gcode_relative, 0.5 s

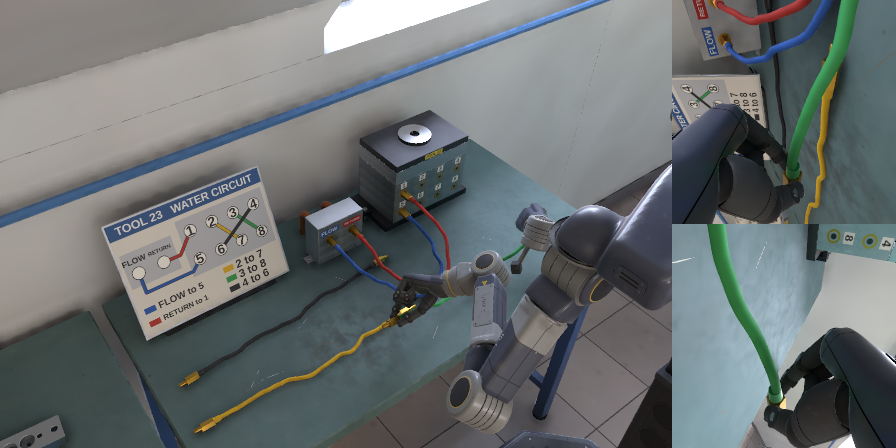R 387 -150 81, -12 -80 -58, 99 -6 -12, 4, tips 17 33 124, 16 60 126, 7 44 64, -10 41 57, -21 41 52. L 386 337 80, -2 81 -58, -99 7 12, 4, tips 16 -33 124, 17 -60 126, 6 -44 65, -10 -41 57, -21 -40 52. Base. Camera -323 1006 1220, 61 -43 -67, -58 -82 0

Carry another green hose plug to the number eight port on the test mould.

T1 G91 G1 X25.9 Y-29.5 Z71.3 A-0.1 B0.2 C15.9 S0.0
T1 M100 (thumb) -0.8 1.3 -0.8
T1 M100 (middle) 0.0 0.5 -0.9
T1 M100 (ring) -0.5 1.9 -2.0
T2 G91 G1 X27.0 Y-80.9 Z72.0 A0.2 B-0.3 C-14.9 S0.0
T2 M100 (thumb) -0.2 -0.1 -0.6
T2 M100 (index) -0.5 -0.1 -0.8
T2 M100 (middle) 0.1 -1.1 -1.3
T2 M100 (ring) 0.1 -2.0 -1.3
T2 M100 (little) -0.6 -1.5 -1.8
